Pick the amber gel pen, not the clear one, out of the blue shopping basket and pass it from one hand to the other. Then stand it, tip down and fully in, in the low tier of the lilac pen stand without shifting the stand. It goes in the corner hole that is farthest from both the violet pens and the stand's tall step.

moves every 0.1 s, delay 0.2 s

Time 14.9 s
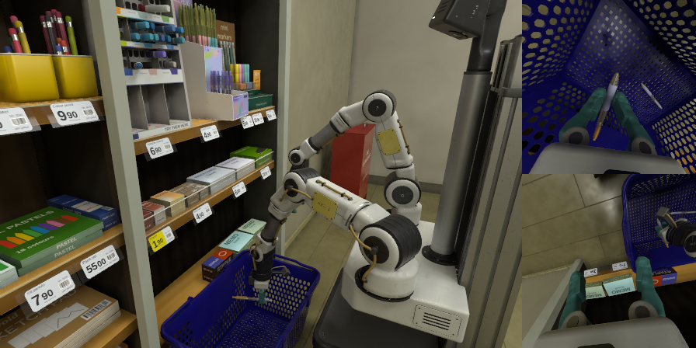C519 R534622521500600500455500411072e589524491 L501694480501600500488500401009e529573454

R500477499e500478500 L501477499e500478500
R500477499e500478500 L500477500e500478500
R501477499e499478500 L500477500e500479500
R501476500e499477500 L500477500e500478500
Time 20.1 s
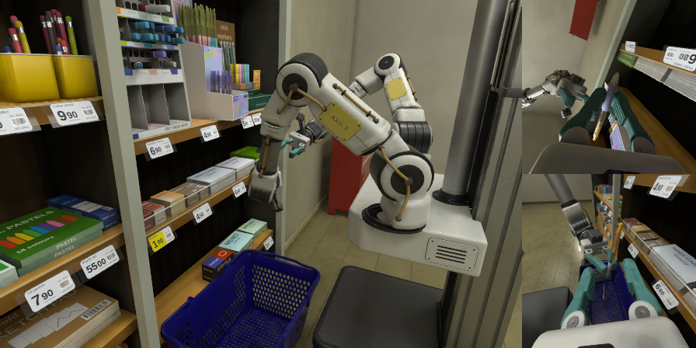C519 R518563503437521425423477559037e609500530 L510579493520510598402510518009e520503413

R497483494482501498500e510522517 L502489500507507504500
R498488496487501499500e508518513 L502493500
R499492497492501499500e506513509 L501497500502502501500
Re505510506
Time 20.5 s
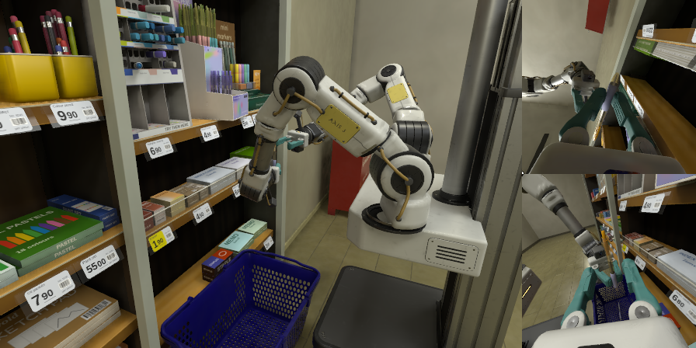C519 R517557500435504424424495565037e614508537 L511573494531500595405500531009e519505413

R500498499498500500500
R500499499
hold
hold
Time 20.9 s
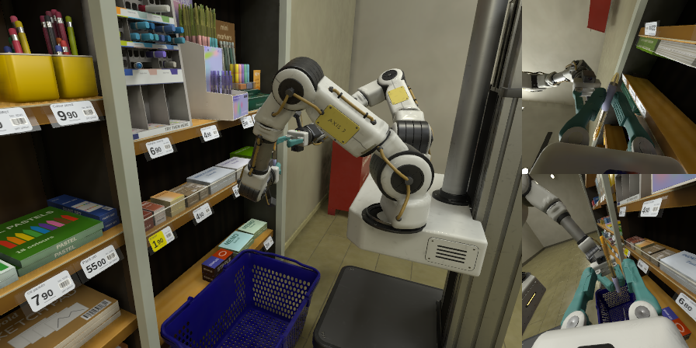C519 R517555500435500424424500565037e616512539 L511573494532499595405499532009e519505413

hold
hold
R501498499 L501499499
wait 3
R498500496e500506503
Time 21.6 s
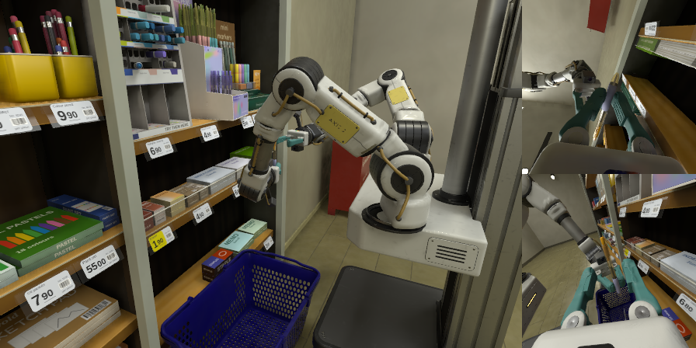C519 R517555500435500424424500565037e617512539 L511573494532499595405500532009e519505413

R495500491e499510506
R490499485e496514508
R487499481e491513508
R488500482
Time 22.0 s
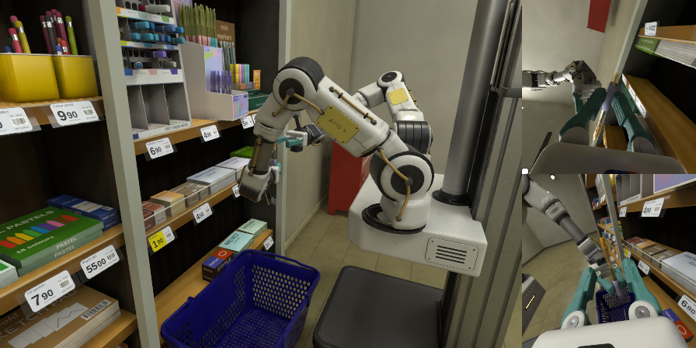C519 R515555498435500424424500565037e616514540 L511573494532499595405500532009e519505413

R491499486
R495499491
R497499496
hold
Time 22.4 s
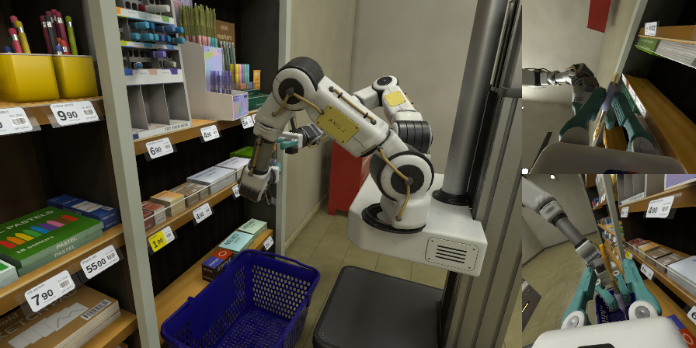C519 R511555492435500424424500565037e613518543 L511573494532499595405500532009e519505413

hold
hold
R501499499500500500463
hold
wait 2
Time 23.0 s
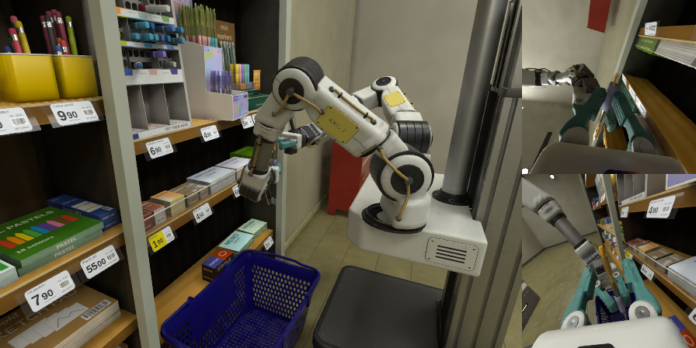C519 R510555491435500424424500565037e612518543 L511573494532499595405500532009e519505413

hold
hold
hold
hold
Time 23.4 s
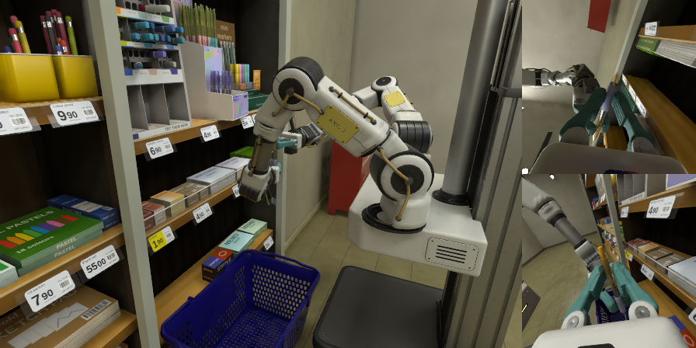C519 R510555491435500424424500565008e612518543 L511573494532499595405499532009e519505413

L500499500500500500525
hold
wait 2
L501499499
hold
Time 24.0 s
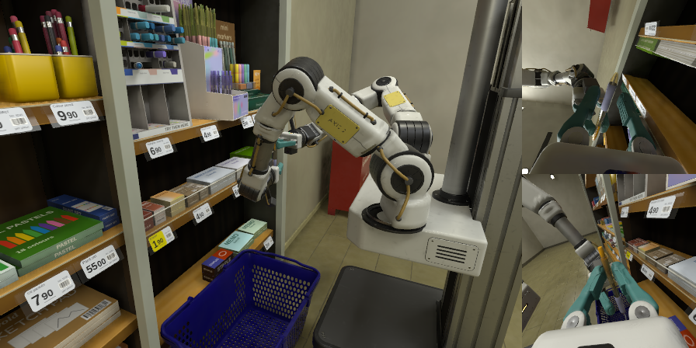C519 R510555491435500424424500565008e612518543 L511573494532499595405499532034e519505413

R499495501500501500500 L500499496500500500538
R497488505500502500500 L498499492
R494476511500505500500 L495499483
R491462517500508500500 L492500473
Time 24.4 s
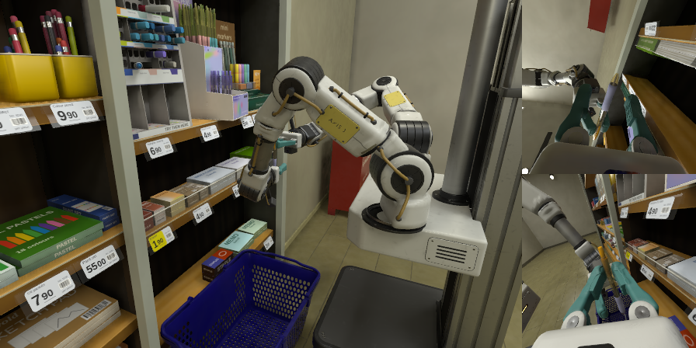C519 R510554492434500425425500566008e612518543 L511573493532499595405500532061e519505413

R489452522500510500500 L490500467
R488446525500511500500 L489500464
R487444526500511501500 L491499470
R486444526499511501500 L494499479
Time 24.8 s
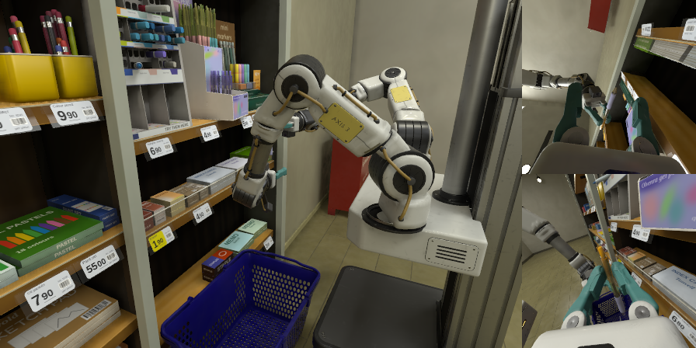C519 R506540499427501432432500573008e616511538 L507573483532500595405500532072e519504409

R486444527499512501500 L497499488
R486443527499512501500 L499499494
R487443527500512501500
R487443527500512501500 L500499499
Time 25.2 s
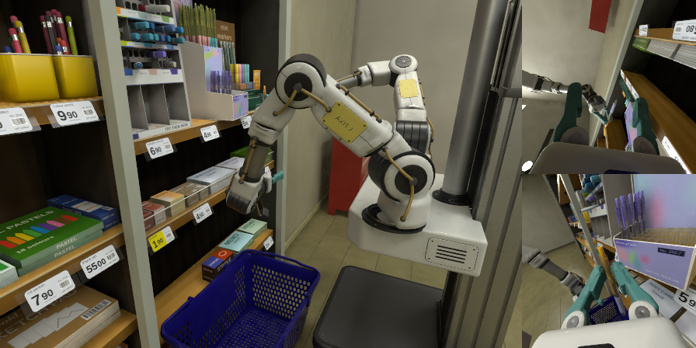C519 R501518510417501444444500583008e619501530 L505573475532500595405500532072e519504405

R486445526500512500500
R485448526500511500500
R482459523500509501500
R478473519500506501500
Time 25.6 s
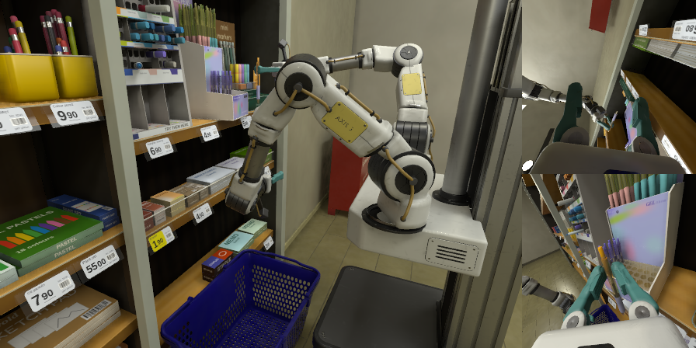C519 R495497520410501457457500590008e618493521 L505573475532499595405500532072e519504405

R475487514499504501500
R473497511
R478502507
R486503504
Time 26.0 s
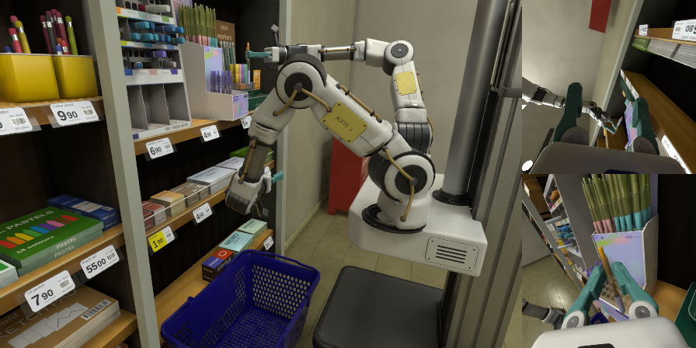C519 R486488527407500463463500593008e610491519 L504573475532499595405500532072e519504405

R493501502
hold
R499500500
hold
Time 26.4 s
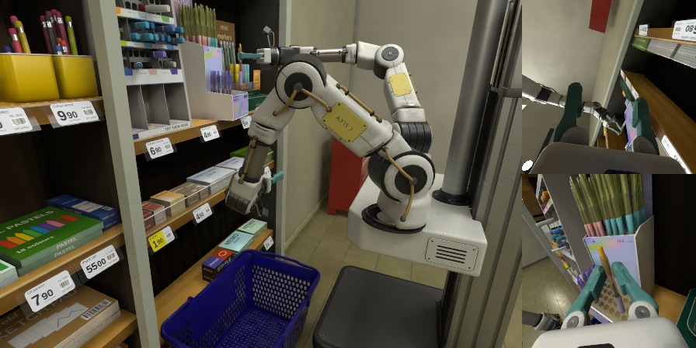C519 R481489529407500464464500593008e604493522 L505573475532499595405500532072e519504405

hold
hold
R501501499
R501504499
R501508498500500499500
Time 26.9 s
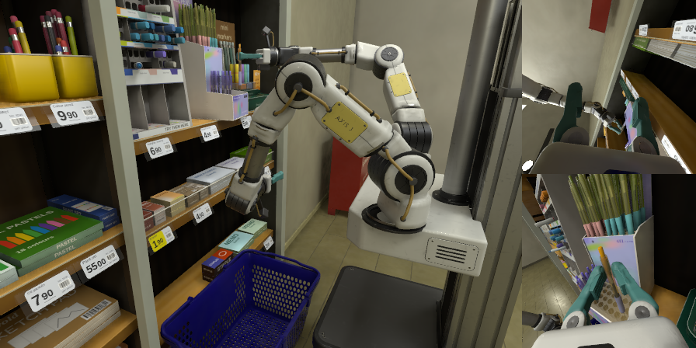C519 R481489529407500464464500593008e603494522 L504573475532499595405500532072e519504405

R501510498
R501513498
R501515499
R501518500
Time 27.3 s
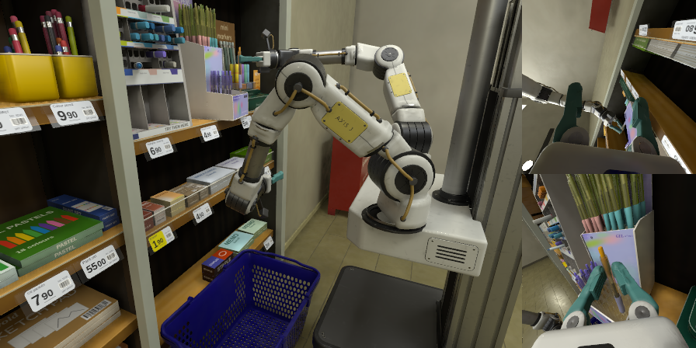C519 R481492529407501464464501593008e604494523 L504573475532499595405500532072e519504405

R501520500
R501523500
R501523499
R501521499
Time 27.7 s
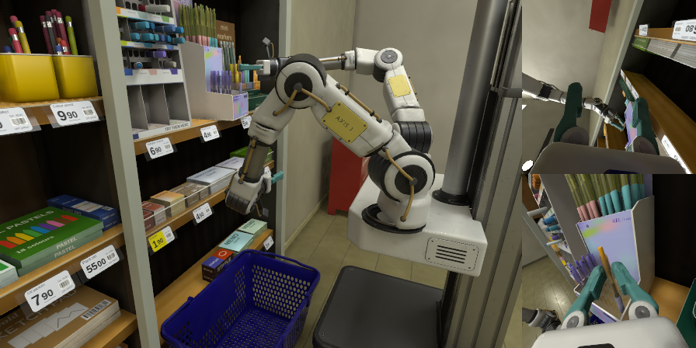C519 R481499529407501464464501593008e605496526 L504573475532499595405500532072e519504405

R501517499
R501512500
R501507499
R501503499
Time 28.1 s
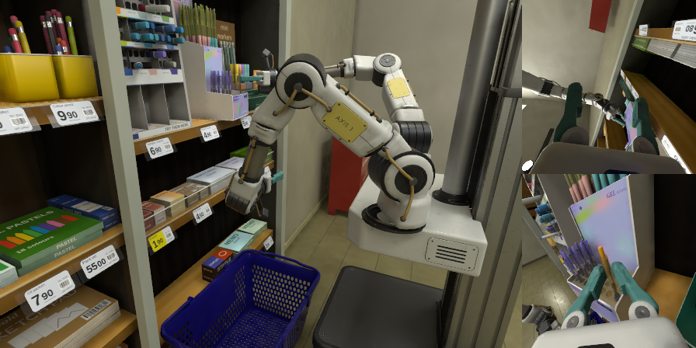C519 R481508529407501464464501593008e606500530 L505573475532499595405500532072e519504405

hold
hold
R500500500500500500524
hold
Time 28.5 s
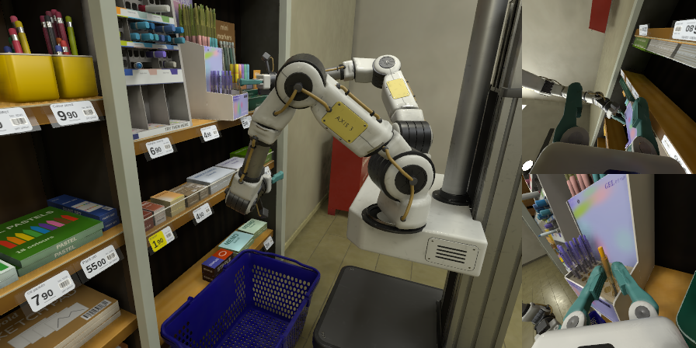C519 R481510529407501464464500593008e606501531 L505573475532499595405500532072e519504405

hold
hold
hold
R501498499
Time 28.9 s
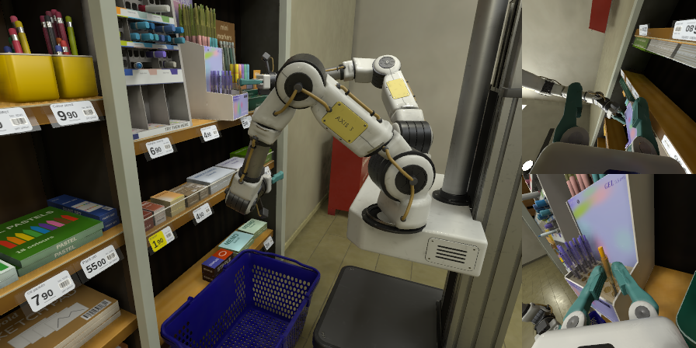C519 R481510529407501464464501593008e606501531 L505573475532499595405500532072e519504405

hold
hold
R503499500
R507499502
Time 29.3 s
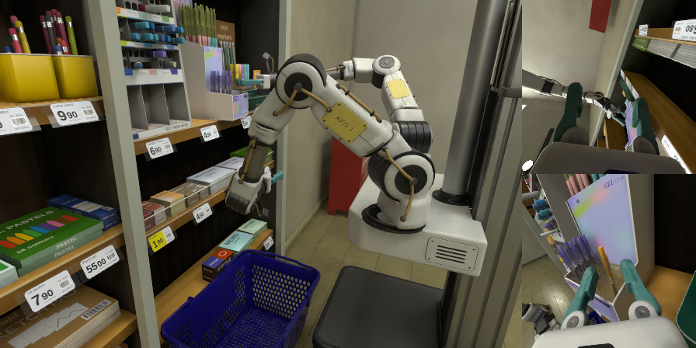C519 R481510529407501464464501593032e606501531 L504573475532499595405500532072e519504405

R517498506500500500540
R529497511
R540494515
R549492519
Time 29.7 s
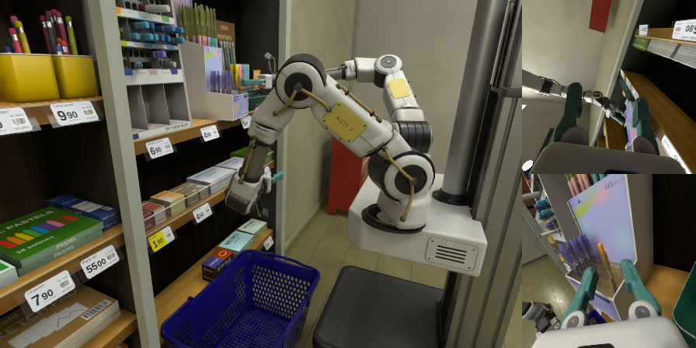C519 R483510530407501464464501593032e608501531 L504573475532499595405500532072e519504405

R548491518
R541492515
R527494510
R514497504
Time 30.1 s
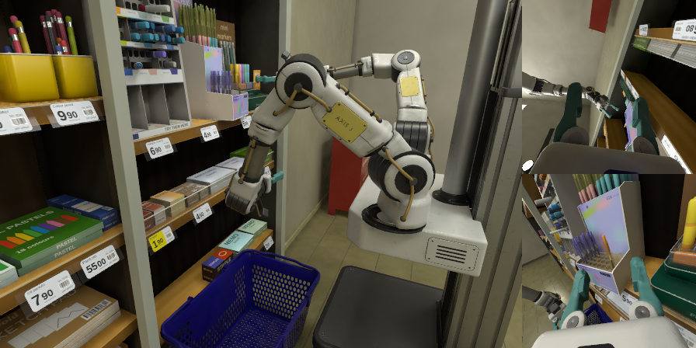C519 R498508536406501465465501594059e622497526 L505573475533499595405500533072e519504405

hold
R501499499
hold
hold
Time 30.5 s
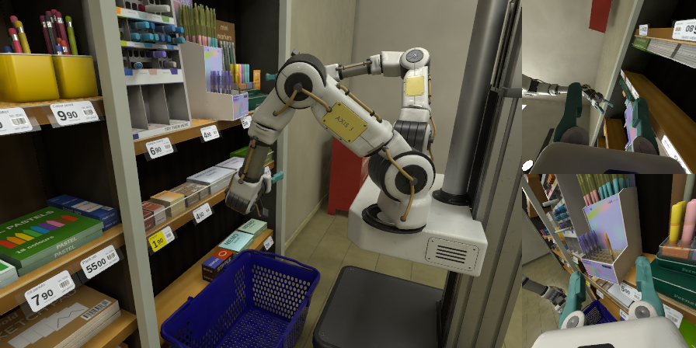C519 R508506539407501464464501593072e626496523 L504573475532499595405500532072e519504405

hold
hold
hold
hold
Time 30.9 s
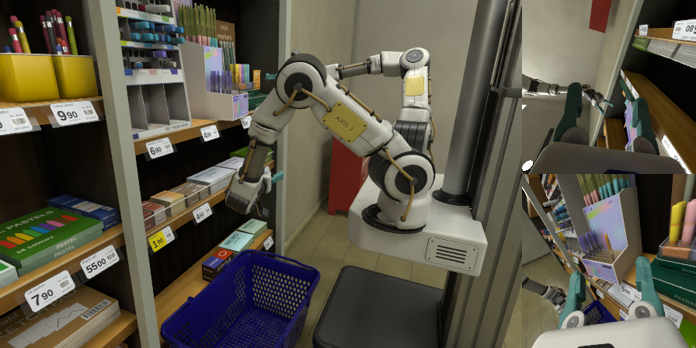C519 R508506539407501464464501593072e626496523 L505573475532499595405500532072e519504405

hold
hold
hold
hold
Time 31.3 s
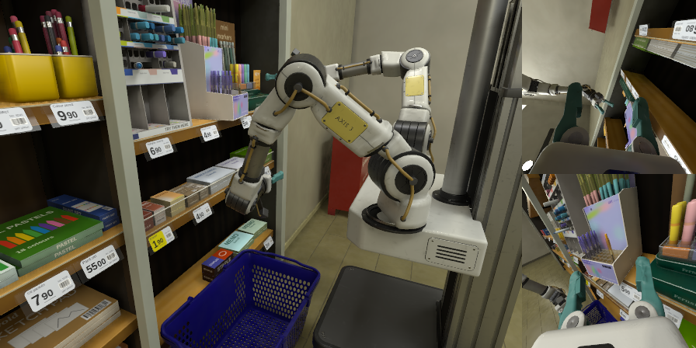C519 R508506539407501464464501593072e626496523 L505573475532499595405500532072e519504405

done
